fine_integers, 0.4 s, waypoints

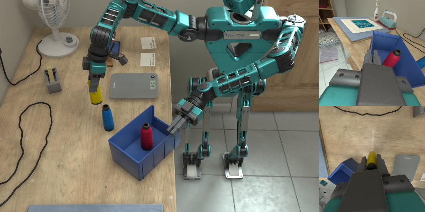R 402 -594 240, 6 -27 -96, -97 -24 0, 30. L 531 -309 131, 73 -64 -24, -66 -75 0, 7. Camera 1315 -357 1075, -69 0 -72, 1 100 0
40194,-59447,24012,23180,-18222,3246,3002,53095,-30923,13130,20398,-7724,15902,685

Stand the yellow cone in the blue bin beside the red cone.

49397,-51494,24703,26955,-12988,3799,2112,53103,-30911,13137,20383,-7733,15907,17
